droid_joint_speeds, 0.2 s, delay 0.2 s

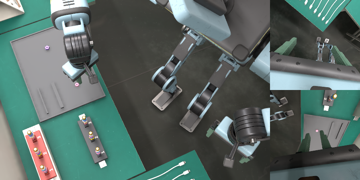R joints 154 40 -118 102 -67 80 148, 513 -220 969, 0 0 -100, 100 -7 0, 30. L joints 7 132 40 114 128 -82 45, 426 284 1056, 0 0 -100, 0 -100 0, 110. Torso joints 352. Base. Camera 833 216 2099, -32 -22 -92, -64 76 4

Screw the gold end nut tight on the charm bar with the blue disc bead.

done
